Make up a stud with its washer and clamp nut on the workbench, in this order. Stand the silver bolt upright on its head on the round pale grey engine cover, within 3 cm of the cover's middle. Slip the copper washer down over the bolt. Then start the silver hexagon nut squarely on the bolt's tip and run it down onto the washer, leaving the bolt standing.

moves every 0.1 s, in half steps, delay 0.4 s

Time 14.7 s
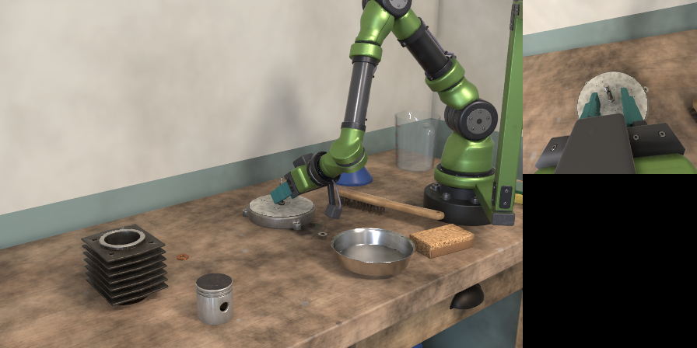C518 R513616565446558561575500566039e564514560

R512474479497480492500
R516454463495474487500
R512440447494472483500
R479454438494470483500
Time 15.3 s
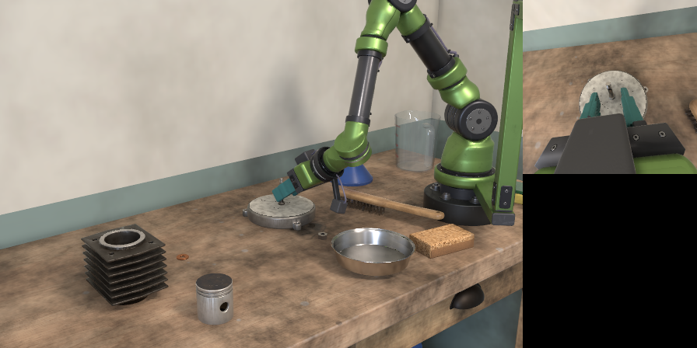C518 R515612561443561555568498573039e573508562

R411506434494470483500e445530511
R412512435494468483500
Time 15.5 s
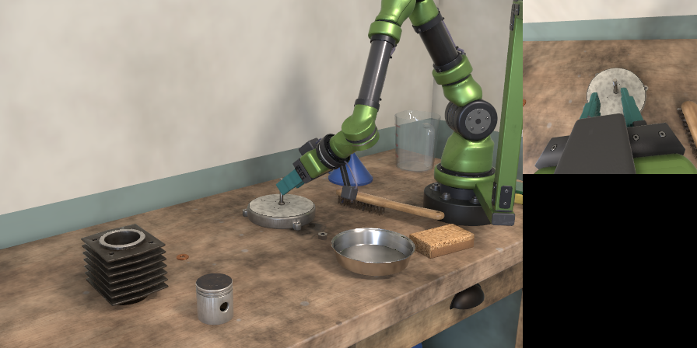C518 R515605555442566547559496580039e579504563

R411514437494468486500
R411516437494468486500
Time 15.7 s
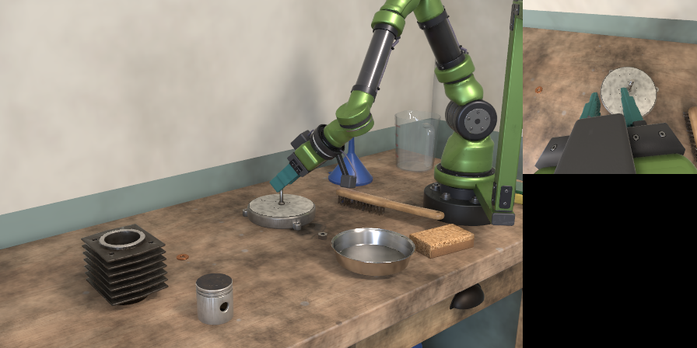C518 R507604547441571538549494587039e576506564

R414520437494468483500
R415526438494470483500
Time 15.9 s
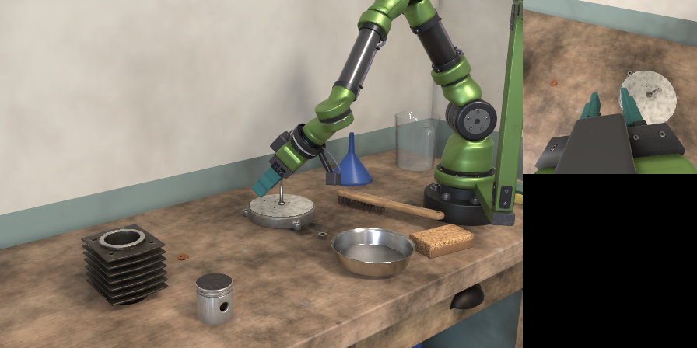C518 R497605540442576530538493592039e569510565

R417532442493470485500
R424542444493468485500
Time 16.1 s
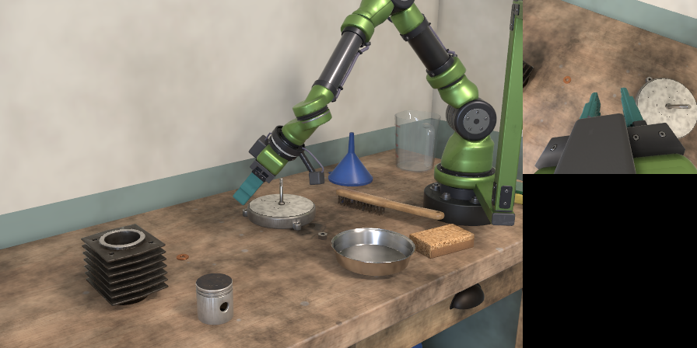C518 R488606533443580522527493596039e562515565

R434550450494468486500
R460546467495472487500
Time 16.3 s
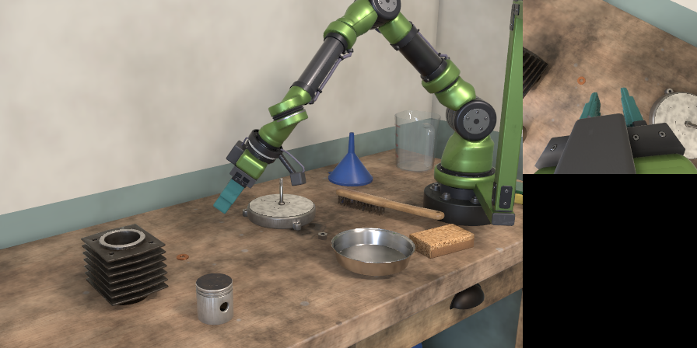C518 R478608526447584513514494599039e555522565

R484538485497478489500
R494522494497488494500
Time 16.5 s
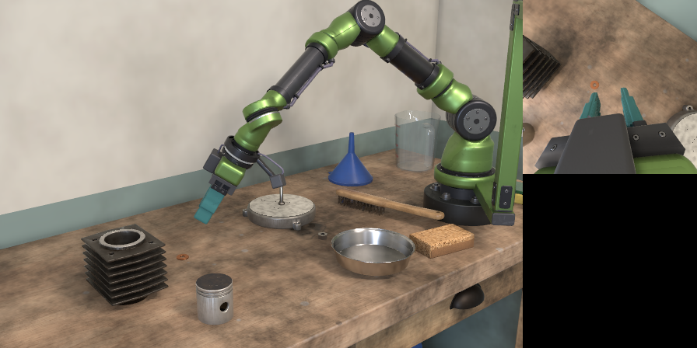C518 R469612520451587505503496600039e548532564

R499508499
R500502500
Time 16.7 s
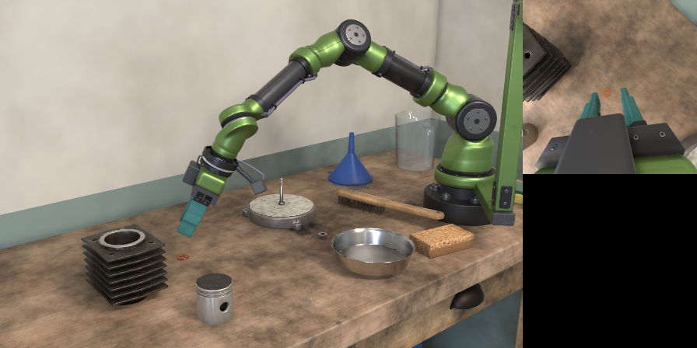C518 R463617515456590498491498600039e543540563

R500502500500500500500
hold
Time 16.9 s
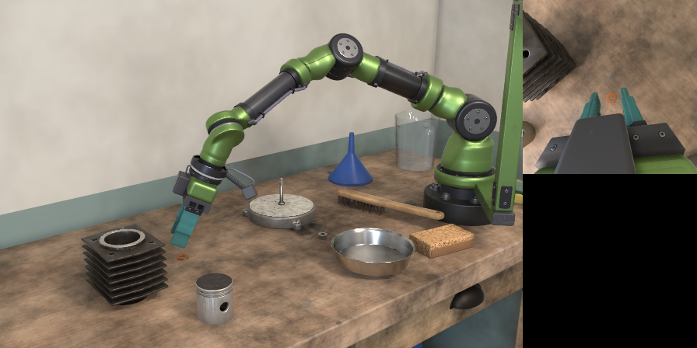C518 R462621514460591494484499599039e542543564

R500502500500500500494
R500504500
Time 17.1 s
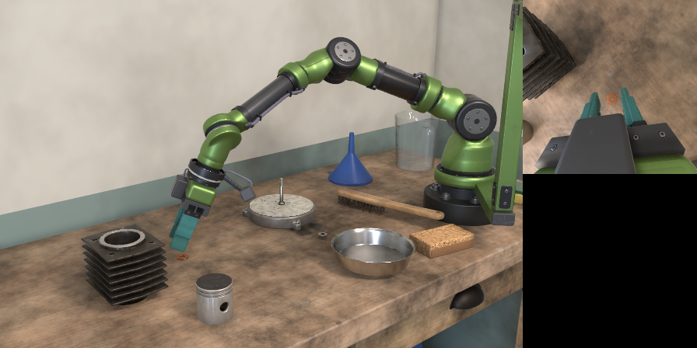C518 R462621513460591493483500599039e542543564

R500510500501500499500
R497520500
R494526500e492522503
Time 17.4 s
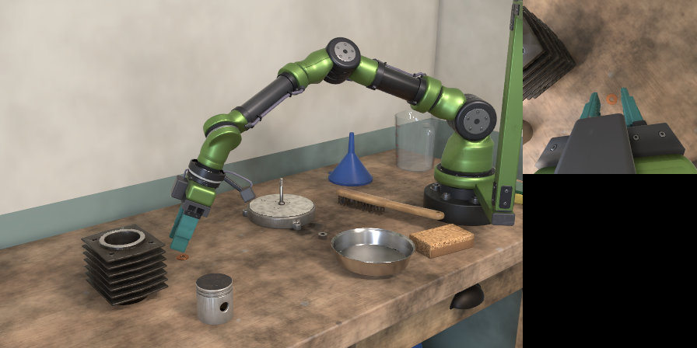C518 R462621513460591493483500599039e542543564

R497522500
R499514501
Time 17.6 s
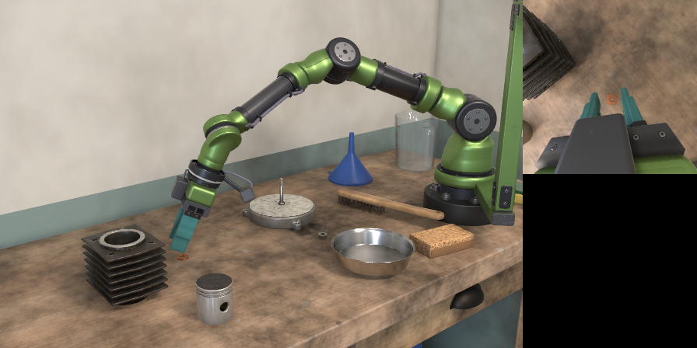C518 R461622514460591493483500599033e541544564

hold
hold
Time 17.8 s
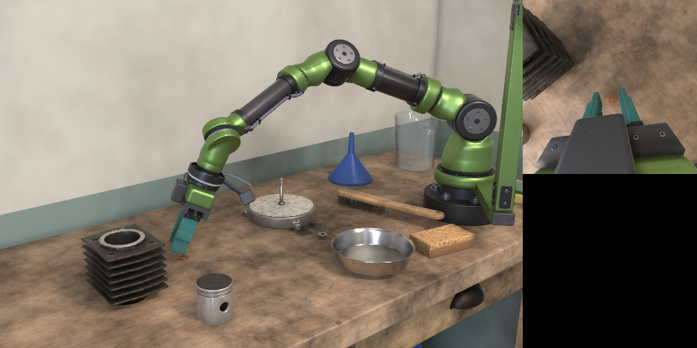C518 R461624513460591494483500599033e540546564

hold
R500500500500500500484
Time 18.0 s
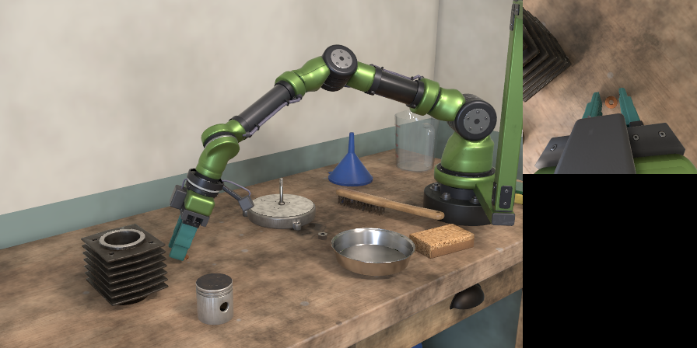C518 R461626514460591493483500599033e540547564

hold
hold
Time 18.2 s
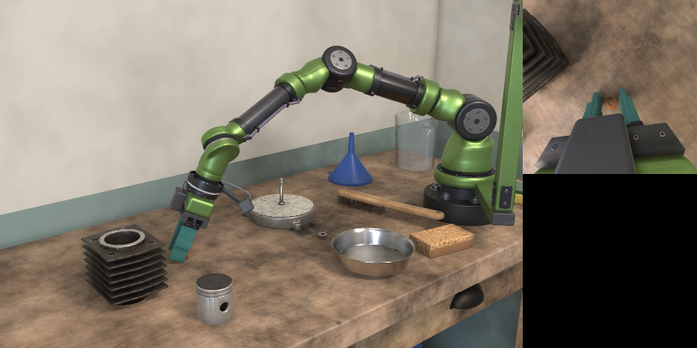C518 R461627514460591493483500599033e540547564

hold
hold
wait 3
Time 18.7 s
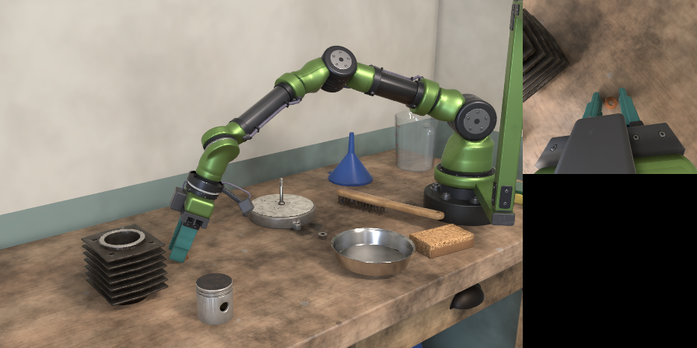C518 R461627514460591493483500599023e540547564

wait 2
R501488501
R506472506
R519452521
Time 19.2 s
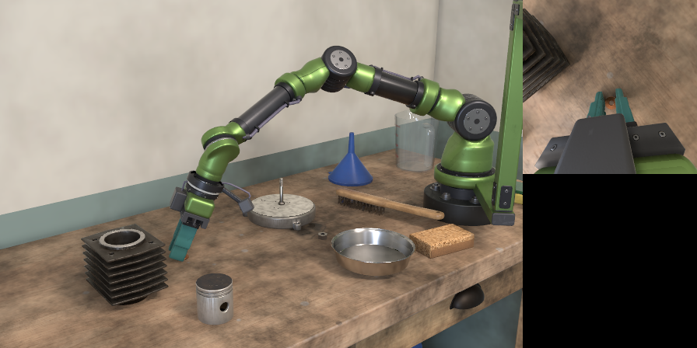C518 R461627514460591493483500599022e540547564

R533438538
R542436551
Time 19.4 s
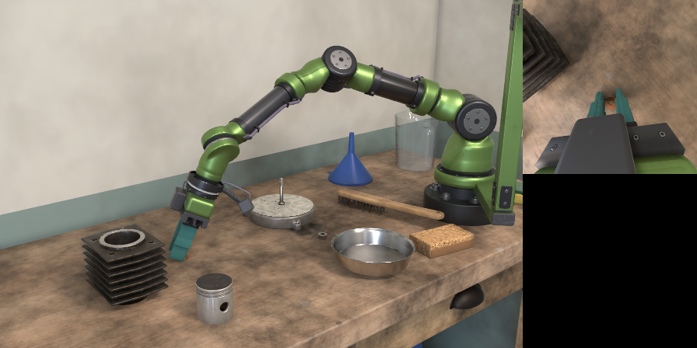C518 R461626514460591493483500599022e540547564

R549442558
R554450563
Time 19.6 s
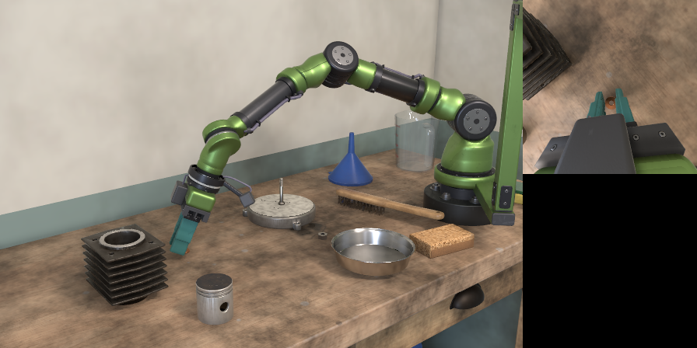C518 R463621516460591493483500599022e542542566

R557454565e555444558
R558458567
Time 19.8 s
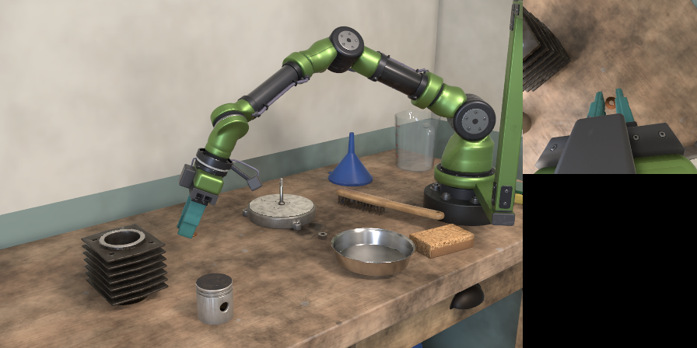C518 R467614521460591493483500599022e546534572

R559464568
R561468569
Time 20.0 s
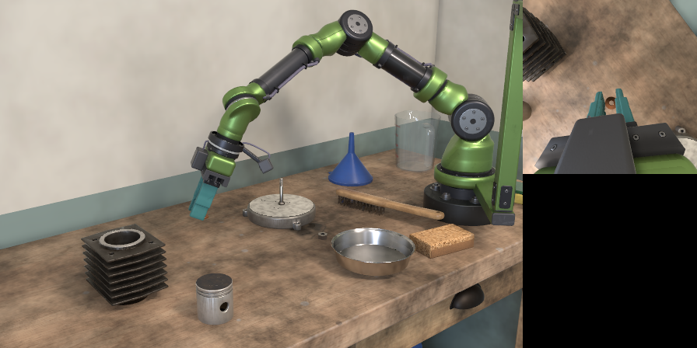C518 R473608528460591493483500599022e552527578

R562472571
R564480572
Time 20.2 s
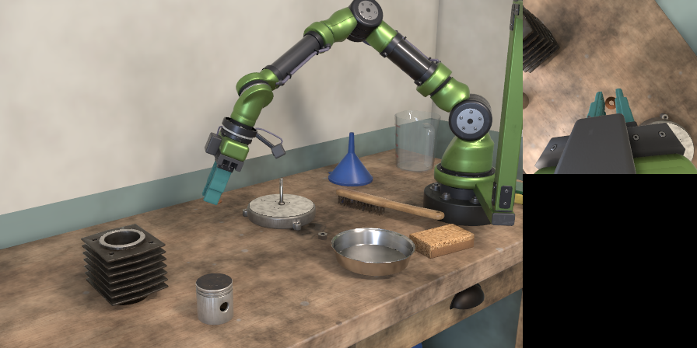C518 R479603535460591493483500599022e559521584

R564488572500500497500e572472538
R564504569501500484500
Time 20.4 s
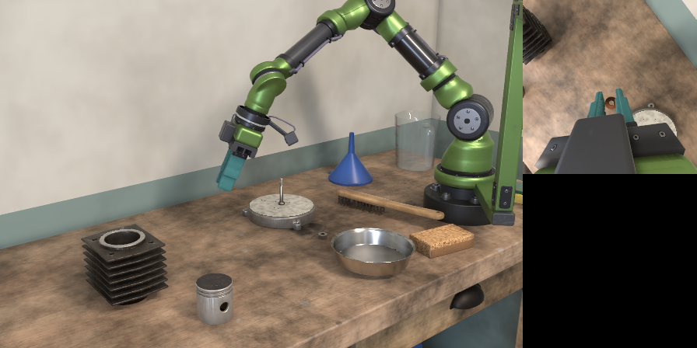C518 R486600543460591493483500599022e566515589

R561520564505500472500
R542528540505498466500
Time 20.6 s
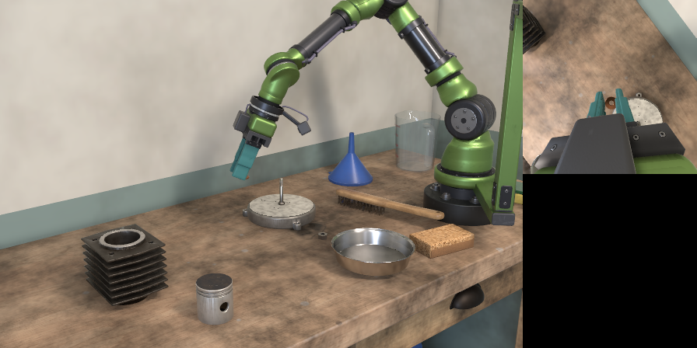C518 R493597551460591493483500599022e575511592

R523528519506500467500
R510520507504500479500
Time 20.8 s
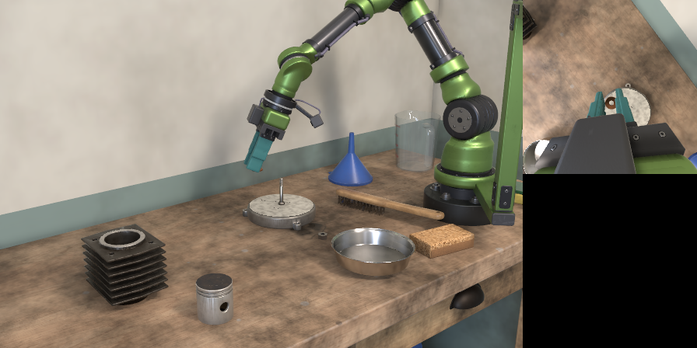C518 R500597558464593494483500599022e581509597

hold
hold
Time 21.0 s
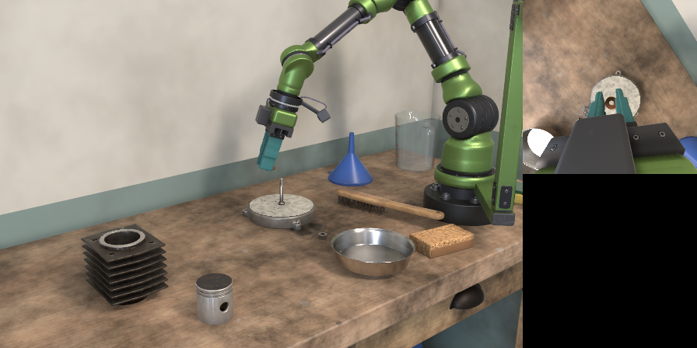C518 R505600563476597495483500598022e581510599

R500500500
hold
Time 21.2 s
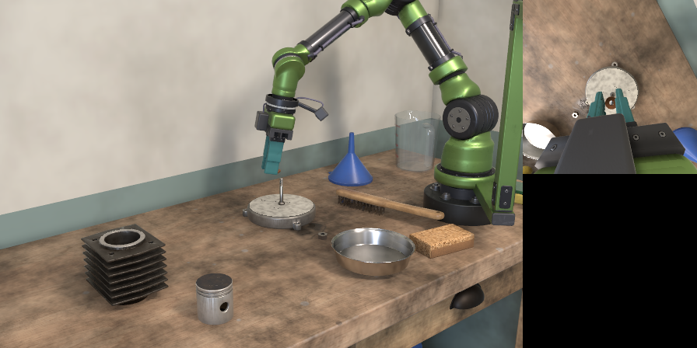C518 R506603564484599497483500598022e577512599

hold
R507506501
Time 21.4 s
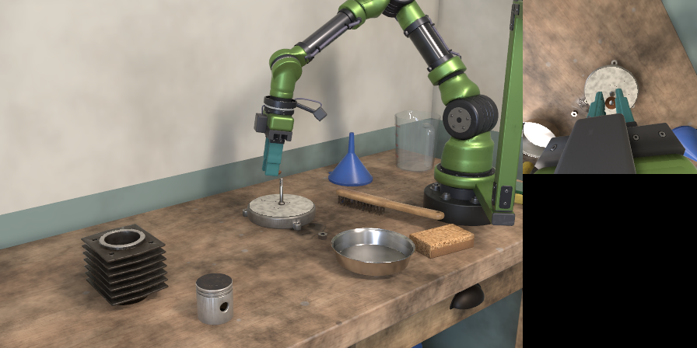C518 R506603564485599497483500598022e577513599

R511514503
R510512501
R507508501501500499500
R507504501
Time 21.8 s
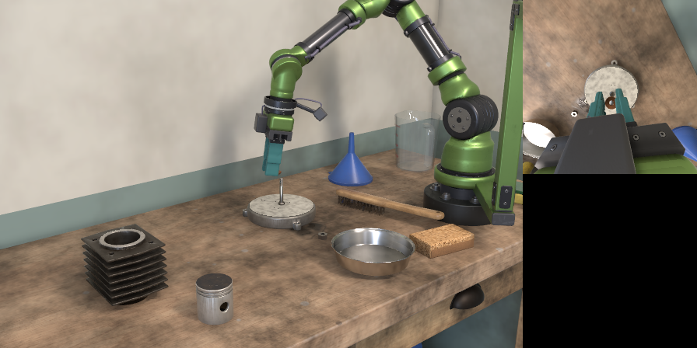C518 R507603564485599497483500598022e577513599

R507504501500500500500
R504504501500500503500
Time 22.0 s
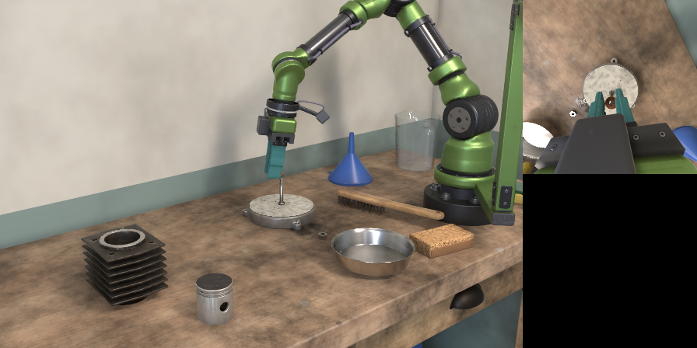C518 R508605564485599497483500598022e578512599

R503502500499500507500
R503500500496500516500
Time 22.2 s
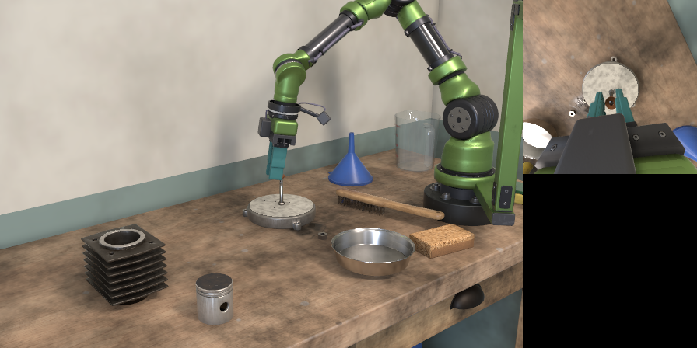C518 R509605565485599498483500598022e578512599

R500500500495500526500
R500500500495500531500
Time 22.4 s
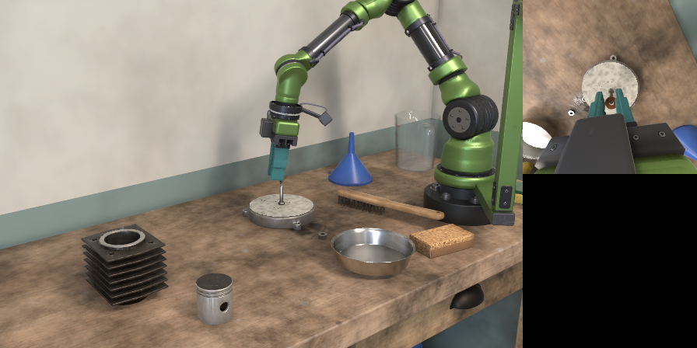C518 R509606565484599498483500598022e578512599

R500498500495500528500e537480488
R500498500496500518500e521490495
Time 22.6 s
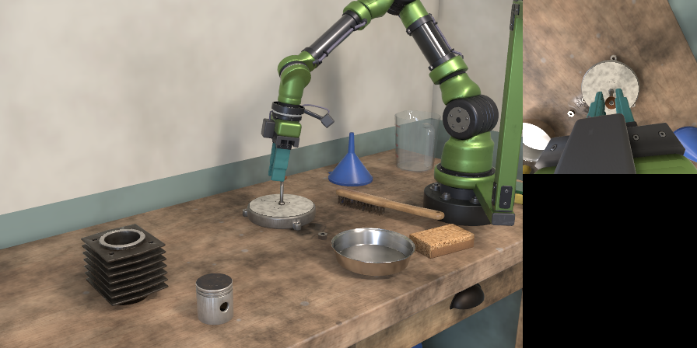C518 R510606565479598496483500598022e581511599

Re507496498
R500500500500500500500
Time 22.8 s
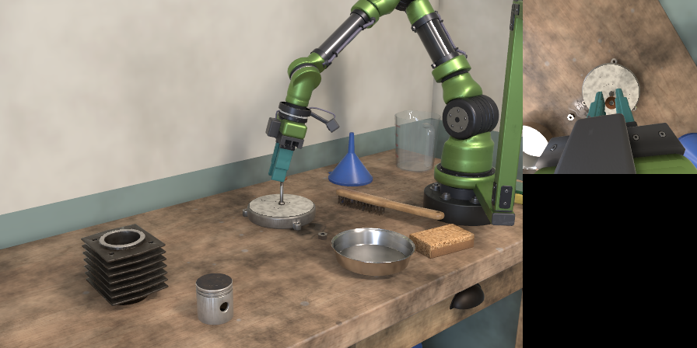C518 R510606565468594495483500599022e585508598

hold
hold
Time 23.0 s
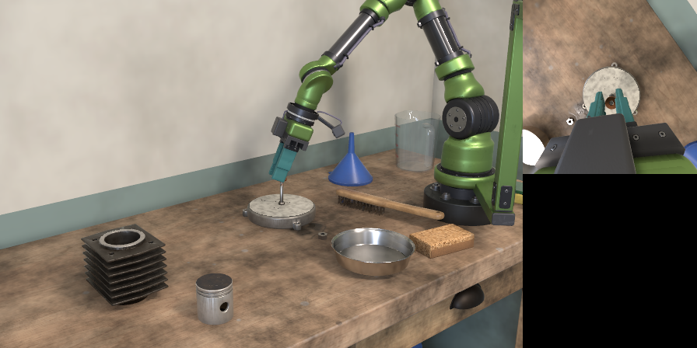C518 R510606565460592493483500599022e588507597

R499506499
R496514499
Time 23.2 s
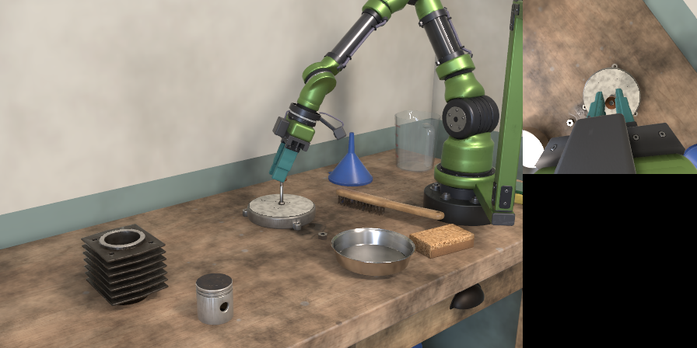C518 R510606565460591493483500599022e588507597

R497524500
R500530500
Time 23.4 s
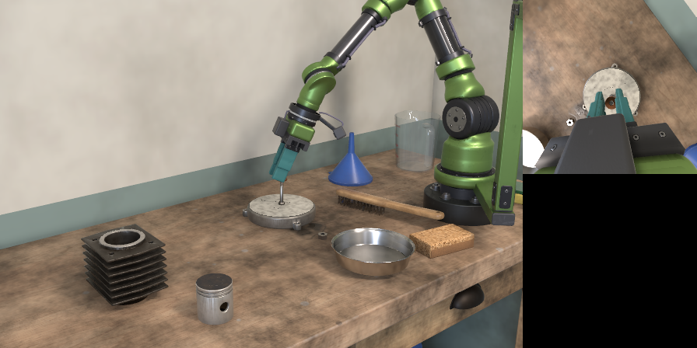C518 R510606565460592493483500598022e588507597

R500534500
R500534500
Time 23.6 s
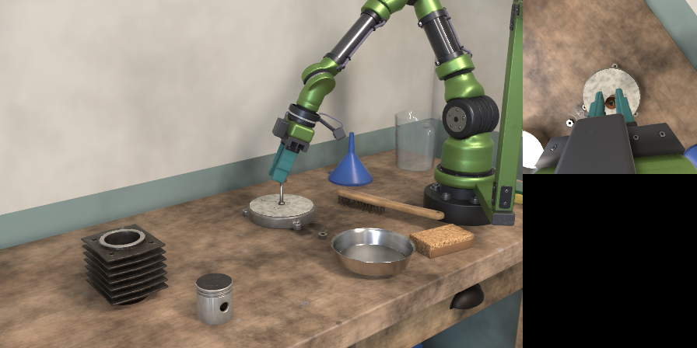C518 R509607564460592493483500598022e587507597

R501528499
R503522500
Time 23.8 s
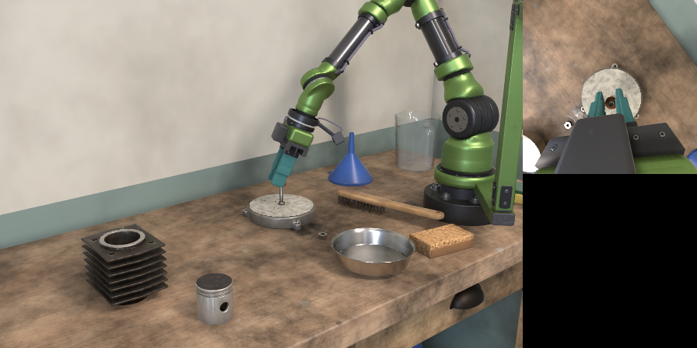C518 R509611565460592493483500598022e584508597

R501518501
R499512501
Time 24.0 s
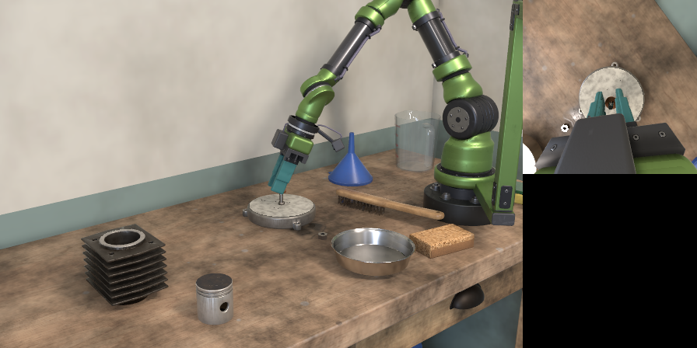C518 R509614565460592493483500598022e582509596

R499506499
R500502500
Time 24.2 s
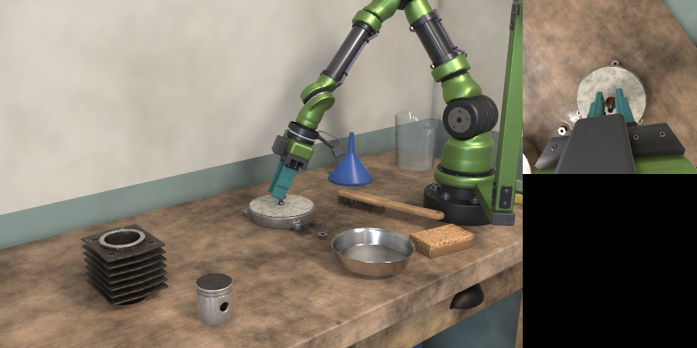C518 R509617565460592493483500599022e580509595

hold
hold
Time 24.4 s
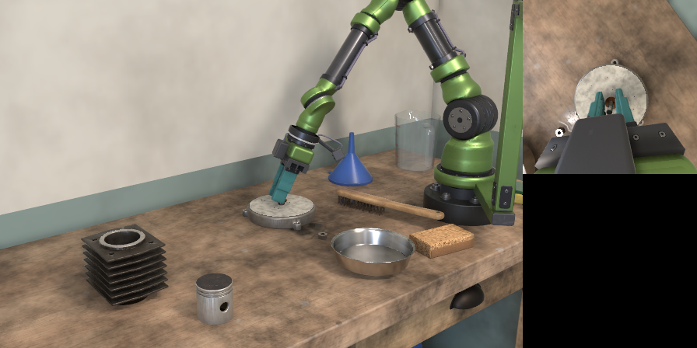C518 R509618565460592493483500598022e579509595

R500502500500500500518
hold
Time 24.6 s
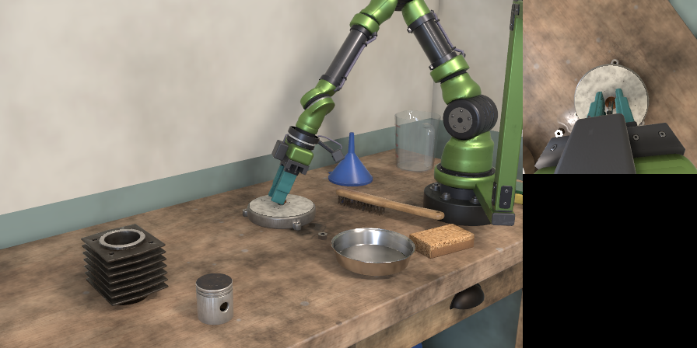C518 R509618564460592493483500598022e579509594

hold
hold
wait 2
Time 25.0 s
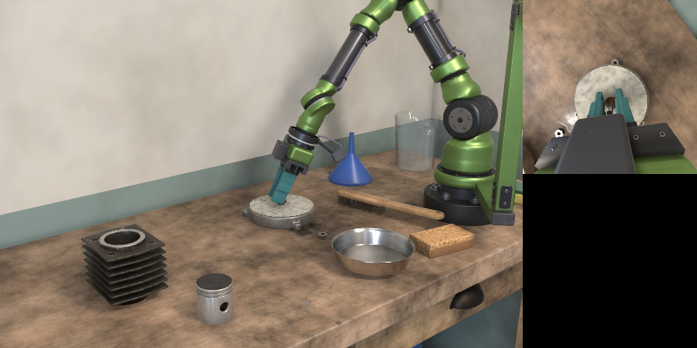C518 R509618564460591493483500598022e579509594

hold
hold
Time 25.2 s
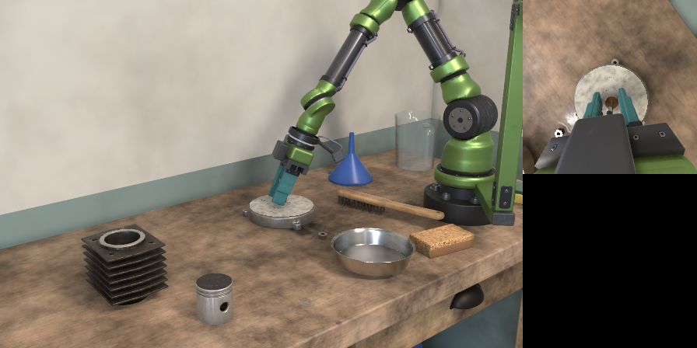C518 R509619564460592493483500598040e579509594

R509486503
R518468504500498500500
R534444505501490499500
R544428503501482499500
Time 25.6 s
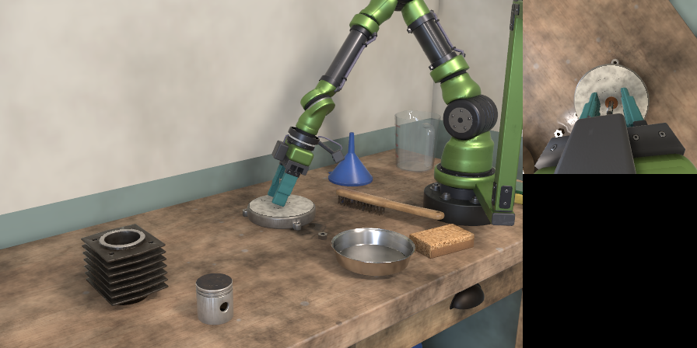C518 R509619564460591493483500598040e579510594

R537442494500482497500e568480501
R526466481500486497500e540478469
